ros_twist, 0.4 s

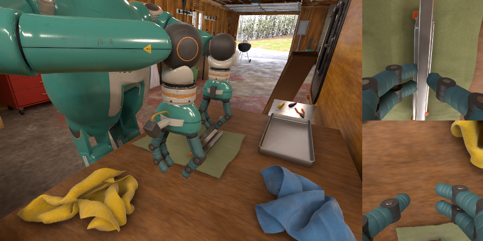R 479 -232 882, -1 0 -100, -100 -1 1, 30, tips 0 -24 145, 12 23 147, -12 23 146. L 450 30 872, 0 0 -100, 100 2 0, 9, tips 0 13 145, 12 -13 146, -12 -13 146. Base. Camera 655 -511 1138, -47 78 -41, 85 53 3

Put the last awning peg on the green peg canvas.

right_twist: {linear: {x: 0.000, y: 0.000, z: 0.000}, angular: {x: 0.00, y: 0.00, z: 0.00}}
right_gripper: {position: 0.030}
right_thumb: {thumb_x: 0.000, thumb_y: 0.000, thumb_z: 0.000}
right_index: {index_x: 0.000, index_y: 0.000, index_z: 0.000}
right_middle: {middle_x: 0.000, middle_y: 0.000, middle_z: 0.000}
left_twist: {linear: {x: 0.017, y: -0.020, z: -0.041}, angular: {x: 0.00, y: 0.00, z: 0.00}}
left_gripper: {position: 0.000}
left_thumb: {thumb_x: 0.000, thumb_y: 0.000, thumb_z: 0.000}
left_index: {index_x: 0.000, index_y: 0.000, index_z: 0.000}
left_middle: {middle_x: 0.000, middle_y: 0.000, middle_z: 0.000}
cmd_vel: {linear: {x: 0.000, y: 0.000}, angular: {z: 0.000}}
